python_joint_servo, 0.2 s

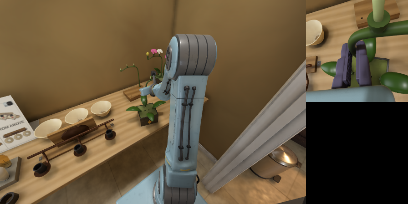R joints 38 17 7 129 119 44 18, 548 -193 260, 91 2 -41, -1 -100 -6, 8. Torso joints 480. Camera 9 136 696, 61 -43 -66, -58 -82 0
arm.servo_j([0.668, 0.305, 0.128, 2.249, 2.071, 0.772, 0.319])
arm.gripper.move(0.008)
torso.move(0.480)

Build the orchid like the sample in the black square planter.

arm.servo_j([0.691, 0.340, 0.125, 2.363, 2.172, 0.889, 0.116])
arm.gripper.move(0.000)
